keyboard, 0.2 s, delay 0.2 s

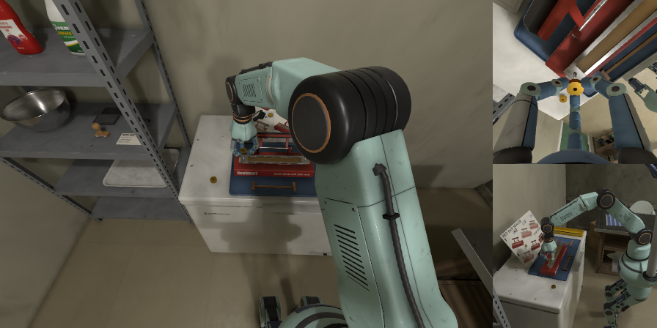R -11 537 487, 0 100 1, 23 1 -97, 22, tips 0 -19 146, 17 9 146, -16 9 146. Base. Head 0 52. Camera 665, 0 79 62, 100 0 0

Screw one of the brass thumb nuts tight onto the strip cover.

> f10 w1 x15 middle 0 1 1
